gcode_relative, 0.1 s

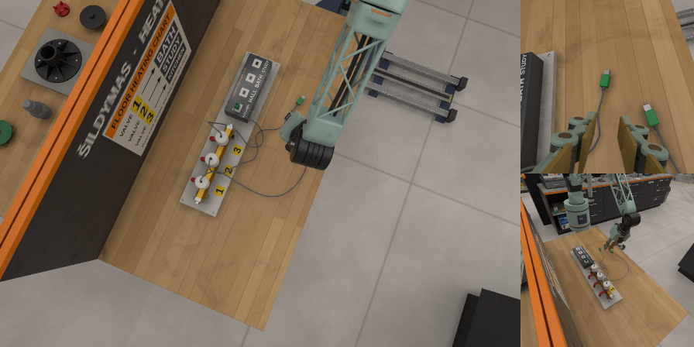R 811 -58 102, -45 -18 -88, 22 93 -31, 32. Camera 1163 -46 1119, -14 -6 -99, -38 93 0

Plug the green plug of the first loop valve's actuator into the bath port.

G91 G1 X-0.6 Y5.0 Z-1.7 A2.0 B2.4 C2.3 S32.2
